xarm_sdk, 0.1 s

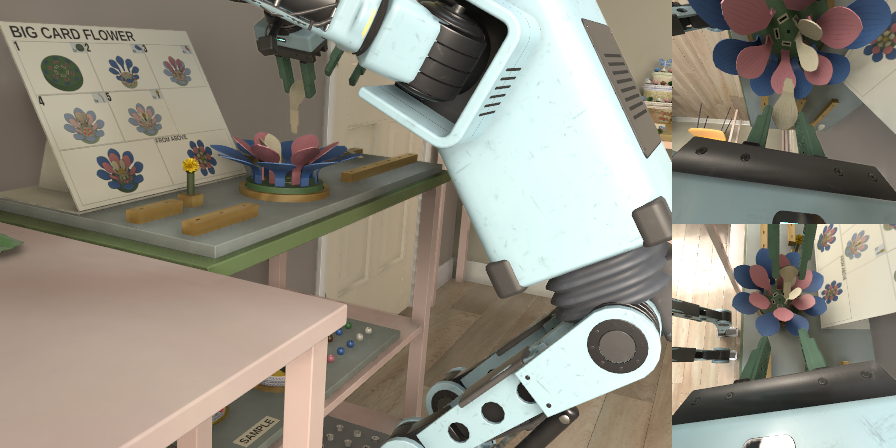R 387 -107 1023, 15 60 -78, 94 15 30, 40. L 403 18 1000, 9 -52 -85, 99 -4 13, 33. Base. Camera -244 1119 1085, 44 -86 -25, -88 -47 5
right.set_servo_cartesian([386.6, -107.2, 1022.7, 159.3, -33.2, 110.8])
right.set_gripper_position(308)
left.set_servo_cartesian([402.9, 18.3, 1000.0, 171.4, 30.6, 83.3])
left.set_gripper_position(252)
base.move(0.0, 0.0, 0.0)

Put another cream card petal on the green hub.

right.set_servo_cartesian([387.0, -127.2, 1015.8, 165.3, -25.2, 107.9])
left.set_servo_cartesian([407.0, 13.2, 986.8, 176.4, 23.3, 87.5])
left.set_gripper_position(231)
